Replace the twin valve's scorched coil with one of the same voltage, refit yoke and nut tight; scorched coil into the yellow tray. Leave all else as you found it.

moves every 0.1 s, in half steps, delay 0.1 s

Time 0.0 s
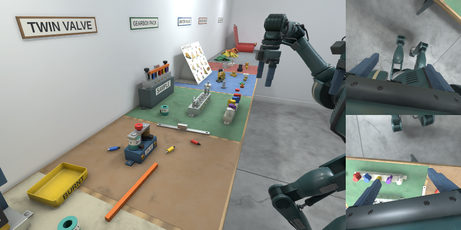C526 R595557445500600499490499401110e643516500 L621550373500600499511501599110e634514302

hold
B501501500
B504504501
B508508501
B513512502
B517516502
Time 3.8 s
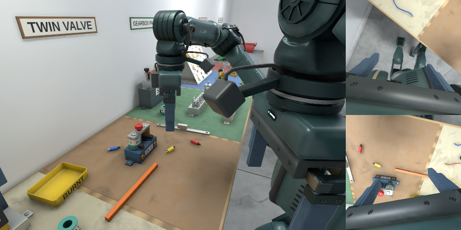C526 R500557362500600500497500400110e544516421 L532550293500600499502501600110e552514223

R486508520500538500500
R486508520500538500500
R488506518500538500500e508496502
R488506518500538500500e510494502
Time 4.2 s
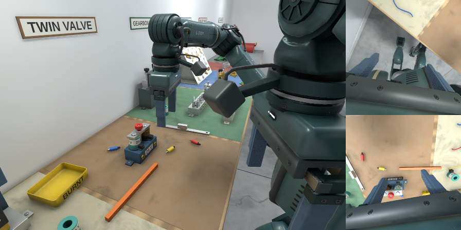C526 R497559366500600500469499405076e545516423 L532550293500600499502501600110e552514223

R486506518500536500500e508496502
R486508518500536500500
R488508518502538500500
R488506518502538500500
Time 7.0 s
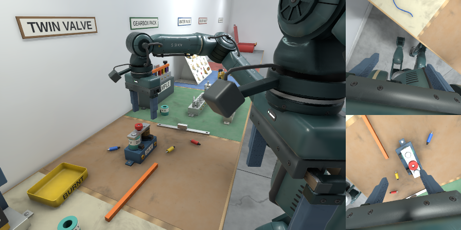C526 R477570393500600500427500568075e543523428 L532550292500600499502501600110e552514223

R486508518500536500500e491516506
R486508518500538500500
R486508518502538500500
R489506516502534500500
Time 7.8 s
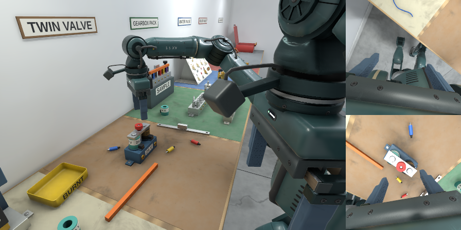C526 R473572398500600500457500590075e541525429 L532550293500600499502501600110e552514223

R495518495500504500475e493510505
R490534490500508500500e485522505
R490544490500508500500e485524505
R493542493500506502500
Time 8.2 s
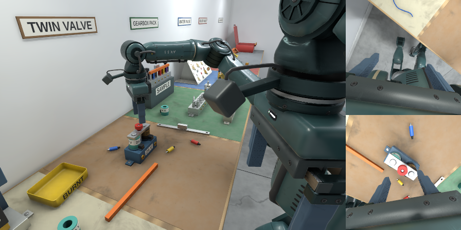C526 R472577397500600500460500592059e539527429 L532550293500600499502501600110e552514223

R496538497
R500536500
R500522500
hold
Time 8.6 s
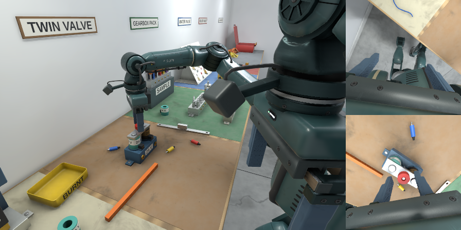C526 R471585396500600500462500593050e538531431 L532550293500600499502501600110e552514223

hold
R500500500500500500467
hold
hold
hold
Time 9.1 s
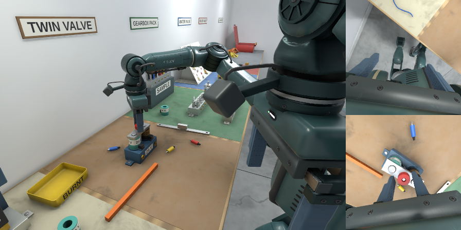C526 R471585396500600500462500593035e538531431 L532550293500600499502501600110e552514223

hold
hold
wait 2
R500500498500458498500
R500500498500416498500
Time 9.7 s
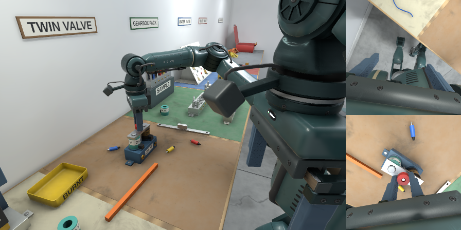C526 R471585396499600500462500593026e538531431 L532550293500600499502501600110e552514223

R500500498500396498500
R500500498498394498500e497510505
R500500498498396498500
R500500498498396498500
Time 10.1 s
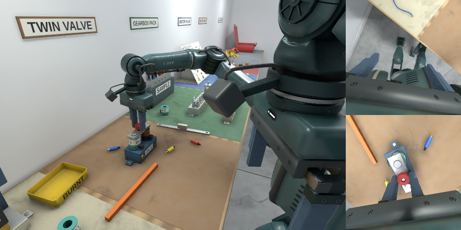C526 R471585396499600500413499549026e537534432 L532550293500600499502501600110e552514223

R500500498498396498500
R500500498498396498500e496510501
R500500498500396498500
R501500496501396496500
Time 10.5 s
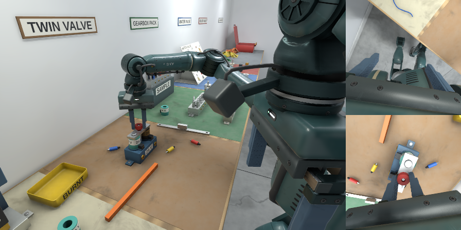C526 R471585396499600500403499475026e536537433 L532550293500600499502501600110e552514223

R501500496501396496500
R501500496500396498500
R501500496500396498500e498508502
R501500496500396498500
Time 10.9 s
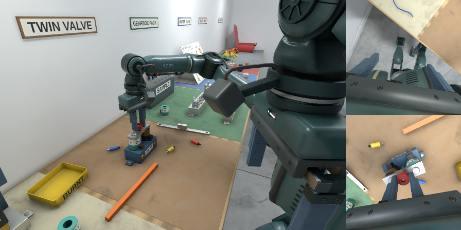C526 R471585396499600500448499415026e535540434 L532550293500600499502501600110e552514223

R501500496501396496500
R501500496501404496500
R501500496500438498500
hold
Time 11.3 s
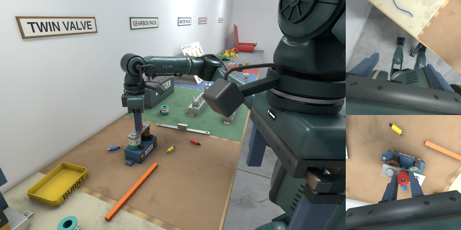C526 R471585397500600500519500402026e534542435 L532550293500600499502501600110e552514223

hold
hold
R500500500500500500500
hold
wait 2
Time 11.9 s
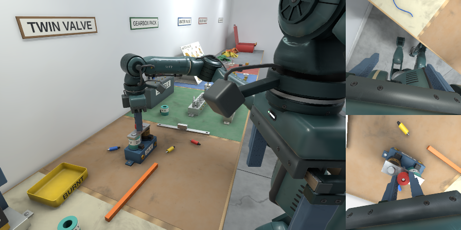C526 R471585397500600500529500404026e534542435 L532550292500600499502501600110e552514223

R500500498500502500510
hold
R500500500500500500500
hold
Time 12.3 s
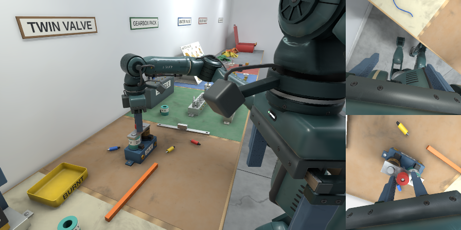C526 R471585396500600500529500404036e534542435 L532550292500600499502501600110e552514223

R500500500500516500500
R500500500500558500500
R500500498500594500500
R500500498500608500500e503486496
